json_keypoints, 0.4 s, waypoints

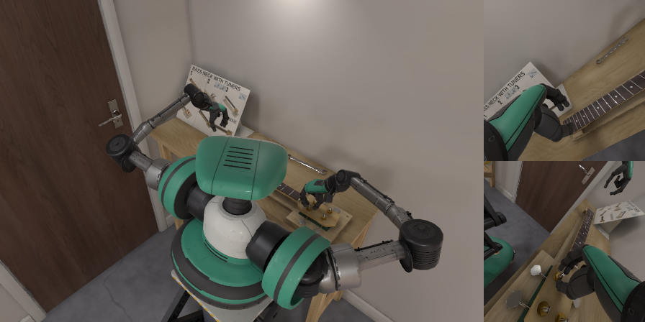R 428 -19 937, 1 1 -100, -9 100 0, 18, tips 15 30 124, 24 63 125, 7 63 126, -10 40 66, -21 39 60. L 417 463 1080, -1 0 -100, -100 1 1, 33, tips 15 -23 124, 23 -71 125, 6 -71 125, -10 -40 66, -21 -39 60. Base. Camera -370 -400 1890, 56 51 -65, 68 -73 0
{"right": {"points": [427.0, -19.7, 1057.0, 429.3, -38.0, 936.9, 426.0, 0.0, 937.1], "thumb": [15.0, 30.1, 124.3], "index": [23.9, 63.3, 125.1], "middle": [6.5, 63.1, 125.7], "ring": [-9.6, 40.0, 65.9], "little": [-21.0, 38.8, 59.5]}, "left": {"points": [418.5, 462.6, 1200.2, 390.7, 463.1, 1080.5, 443.9, 462.7, 1079.9], "thumb": [14.7, -22.6, 124.4], "index": [23.5, -71.1, 125.4], "middle": [6.0, -70.6, 125.2], "ring": [-9.6, -40.4, 66.3], "little": [-21.4, -39.4, 59.8]}, "base": [0.0, 0.0, 0.000]}

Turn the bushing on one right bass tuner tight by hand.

{"right": {"points": [427.8, -19.5, 1055.4, 445.2, -28.0, 935.5, 412.8, -8.0, 935.4], "thumb": [15.2, 30.1, 124.3], "middle": [6.5, 63.2, 125.7], "ring": [-9.7, 39.9, 65.9], "little": [-20.7, 38.8, 59.5]}, "left": {"points": [418.6, 463.0, 1200.0, 390.7, 463.4, 1080.3, 444.0, 463.0, 1079.8], "thumb": [14.6, -22.4, 124.3], "index": [23.8, -71.2, 124.9], "middle": [5.9, -70.7, 125.2], "ring": [-9.6, -40.4, 66.5], "little": [-21.1, -39.5, 59.6]}, "base": [0.0, -0.1, 0.000]}
